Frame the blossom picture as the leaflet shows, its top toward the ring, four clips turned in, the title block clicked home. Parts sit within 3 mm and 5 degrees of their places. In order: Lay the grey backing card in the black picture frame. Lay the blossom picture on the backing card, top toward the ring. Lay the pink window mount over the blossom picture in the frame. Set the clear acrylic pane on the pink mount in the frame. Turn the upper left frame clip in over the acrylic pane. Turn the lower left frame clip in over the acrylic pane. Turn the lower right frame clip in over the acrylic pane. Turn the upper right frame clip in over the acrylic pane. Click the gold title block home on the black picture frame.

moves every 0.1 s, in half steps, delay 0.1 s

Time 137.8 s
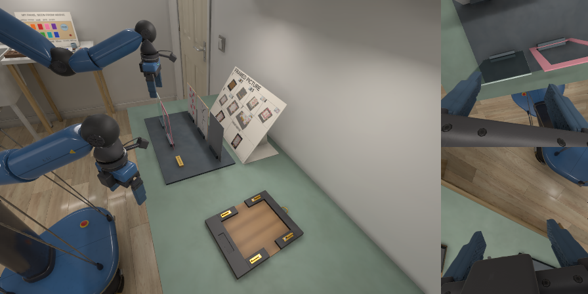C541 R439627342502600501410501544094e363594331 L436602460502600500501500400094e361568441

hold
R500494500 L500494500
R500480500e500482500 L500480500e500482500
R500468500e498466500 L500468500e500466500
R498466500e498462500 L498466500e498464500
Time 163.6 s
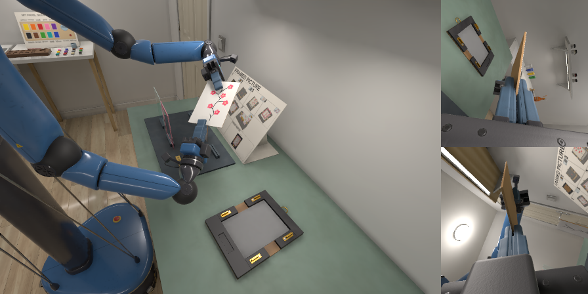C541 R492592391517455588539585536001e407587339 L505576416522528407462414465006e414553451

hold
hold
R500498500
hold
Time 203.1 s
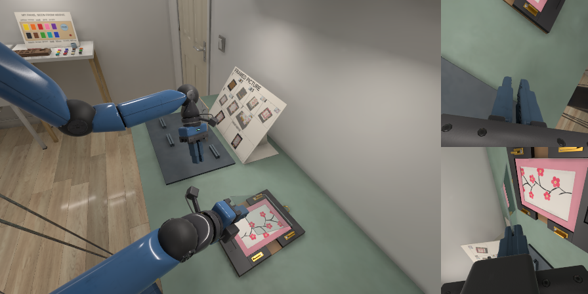C541 R523624328565549558457587475001e423584245 L486629382518587454436475427019e408577365

L426470564493496489500
L426470564497498488500
L432474564503502488500
R500498498 L442478563509508489500
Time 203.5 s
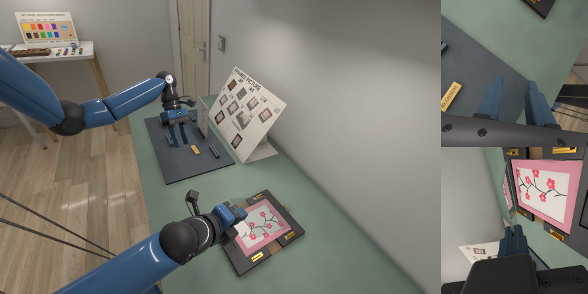C541 R523626328565549558457587475001e423584245 L470622397527582450437476426034e398580369

L463488561517514493500
L487498557522520496500
L514508551526524498500
L532516545528524502500
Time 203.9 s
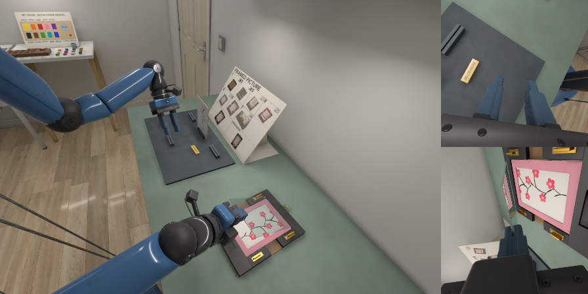C541 R523626328565549558457587475001e423584245 L461619410528586457428489431034e396579373

L547524540528524506500
L555534535526522506500
L560552527522518506500
L559568519517516508500
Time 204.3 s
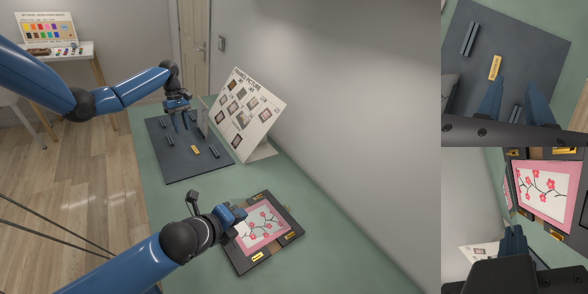C541 R523626328565549558457587475001e423584245 L471625419519594470417499444034e405573378

L541570508512510505500
L522558496508502503500
L508534495
hold
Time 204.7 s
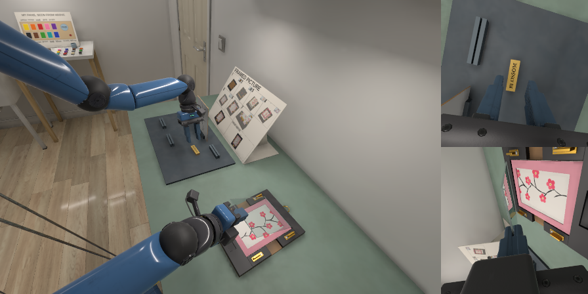C541 R524626328565549558457587475001e423584245 L480639421512597477413499451034e415567381

hold
hold
R506510503496498498500
R512520503493494493500
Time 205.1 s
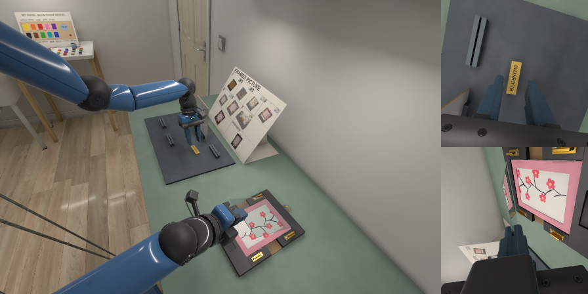C541 R523626328565549558457587475001e423584245 L480640421513597478413500450034e415567381

R510520503
R504516502
R500510504
R497502506 L500502498500500500494
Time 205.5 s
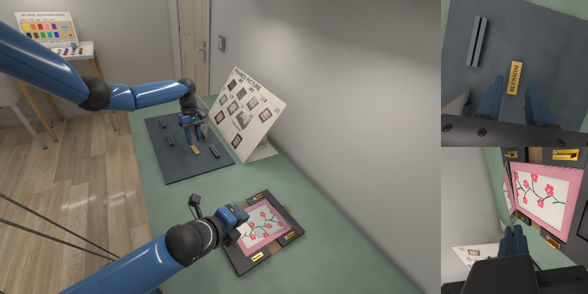C541 R525630329565549558460587471001e425585247 L480641421513597478413500450034e415567381

R498502504504504502500 L503520492
R500504502508506505500 L505538488
R504502502 L505544488
R508500503 L505536492
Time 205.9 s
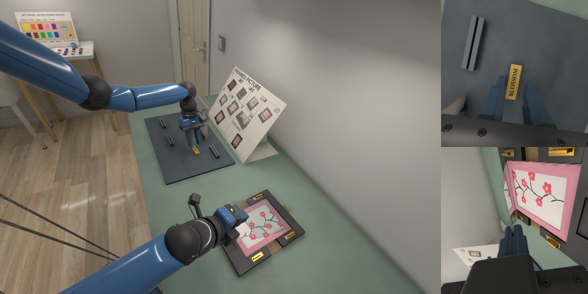C541 R525631329565549558458587475001e425585247 L481645420513597478413500450028e416566381

R506498501 L502520496
hold
hold
R500498500500500500523 L498498500500500500472
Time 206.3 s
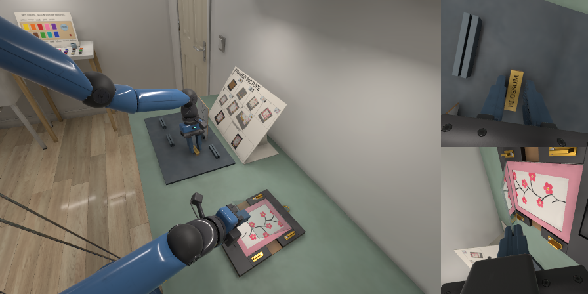C541 R526631330565549558457587475001e426585248 L481650419513597478413500450028e418564382

hold
L500500500
R500500500
hold
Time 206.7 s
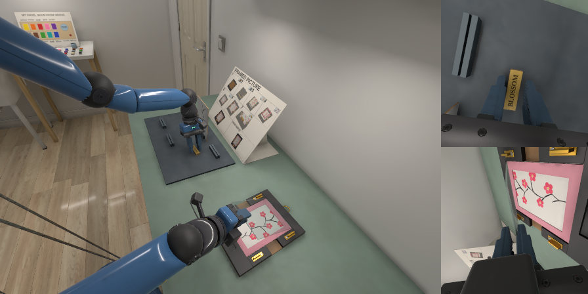C541 R526631330565549558457587475018e426585248 L481650419513597478413500450028e418564382

hold
hold
hold
R498514498495500508500 L502478498
R494528497490500517500 L506456497500500498500
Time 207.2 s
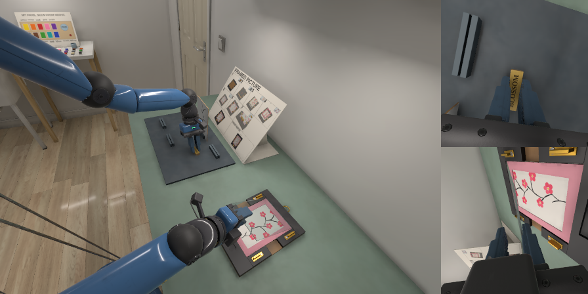C541 R526631330565549558457587475024e426585248 L481650419513597478413500450016e418564382

R490538495486500525500 L515440485506498495500
R487544491483500529500 L529432472511498491500
R485542489483500529500 L547434464517496487500
R483538488483500529500 L564444461521492484500
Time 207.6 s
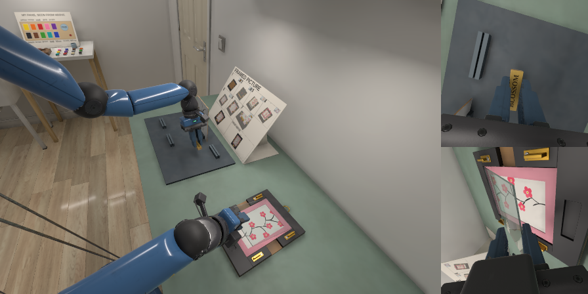C541 R524639329556564553443576467024e429586250 L485638416517597483414506449016e413571376

R487528491486500523500 L577458471526492482500
R492518495491500515500 L588468484526492482500
R494514497493500511500 L593474492523492484500
R492508497495500510500 L591478496523494484500
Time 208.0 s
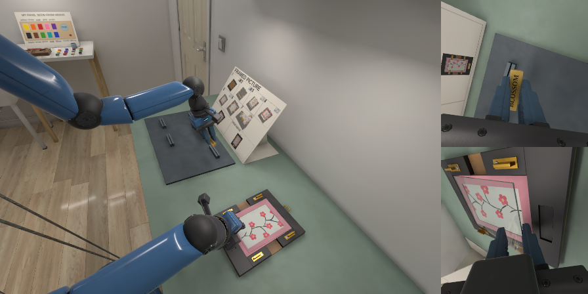C541 R521645327544578545432562460024e432587253 L501628410529596501419526447016e415573368

R488500495 L576482499521496486500
R487490493 L558486499515496489500
R484462495498494500500 L530492499508498495500
R484434499494488499500 L508496499
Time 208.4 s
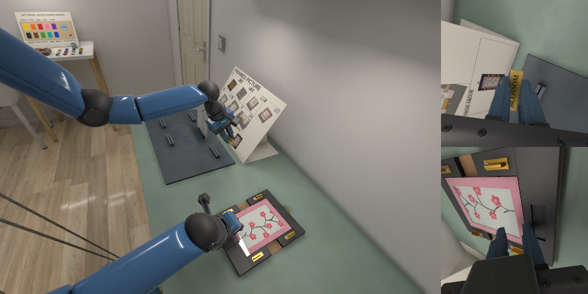C541 R519646326540580544429558459024e432587253 L518625409538591516424541449016e423568366

R488422505490480499500
R491424511486472501500
R497436516484468501500
R502452518482466498500
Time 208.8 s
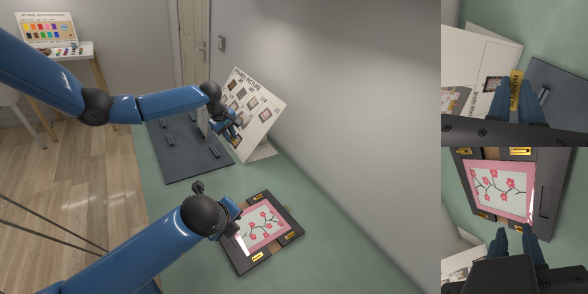C541 R516632326536583544435556448024e432587253 L519624409538591518425542450016e424568365

R506466519482466498500
R508476519482468498500
R512484519482468498500
R514490521482468500500
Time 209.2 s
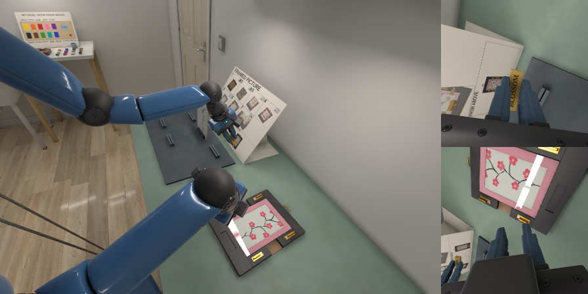C541 R517622330525588539454547425024e441588259 L519624409538591518424542450016e424568365

R516492523484468501500
R520496526484468499500
R524498528484468499500
R524500528484468501500
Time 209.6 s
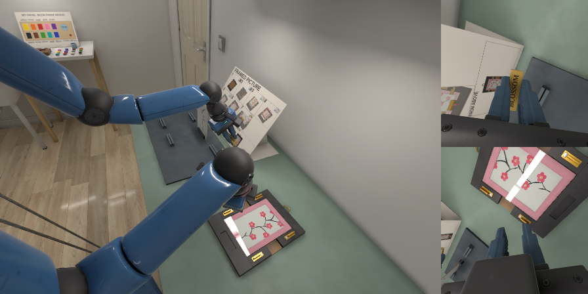C541 R521620335517593533474536410024e451587268 L519624409538591518424542450016e424568365

R524502528484466501500
R525502530484466501500
R527504532484468501500
R527506534484468501500
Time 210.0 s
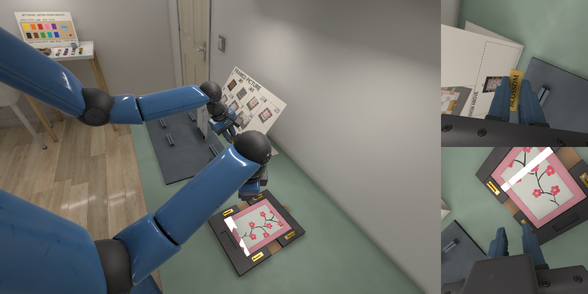C541 R527621342509597524499524403024e462585277 L519624409538591518424542450016e424568365

R529510535484468503500
R529516537486468503500
R529528537486466503500
R531540535486466501500
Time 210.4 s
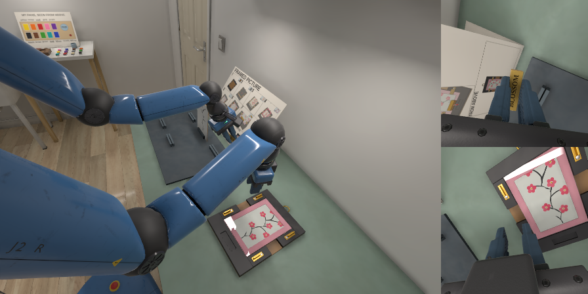C541 R533624350503599514522513403024e473579288 L519624409538591518424542450016e424568365

R529558533486468501500
R524574528486472501500
R513572515490480499500
R506560505494488497500
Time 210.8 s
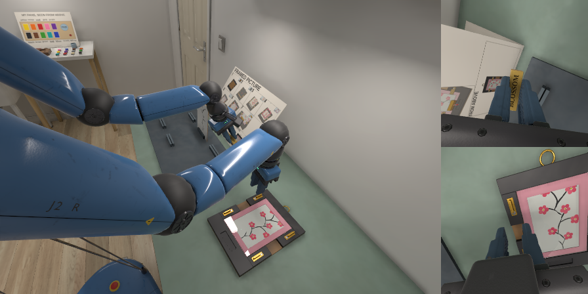C541 R539636357499600502545503411024e483570300 L519624409538591518424542450016e424568365

R502536500
hold
hold
L500498500
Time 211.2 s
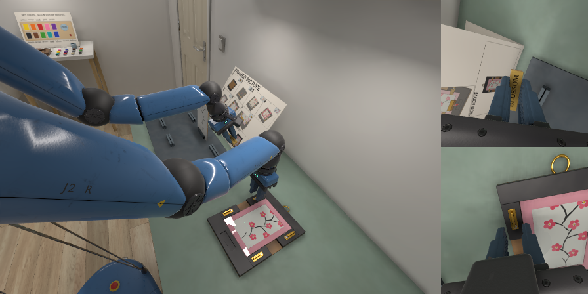C541 R540645358500600500550500413024e485567303 L519624409538591518424542450016e424568365

R498502500500500500495
R500518500
R502530500
R502522498
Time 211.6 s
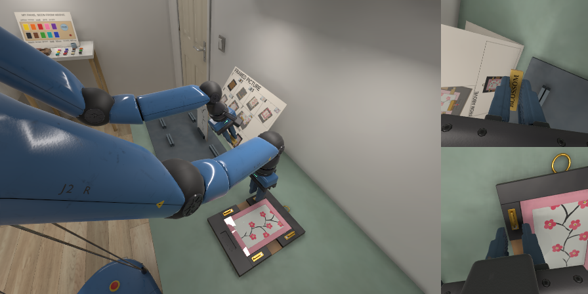C541 R540646358500600500550500413024e485567303 L519624409538591518424542450016e424568365

hold
hold
R498498500502500500481
hold
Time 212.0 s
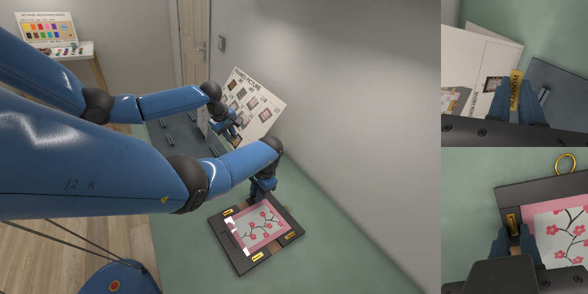C541 R540649358500600500550500413019e486566304 L519624409538591518424542450016e424568365

hold
hold
R500500500500508500500
R500500500500546500500
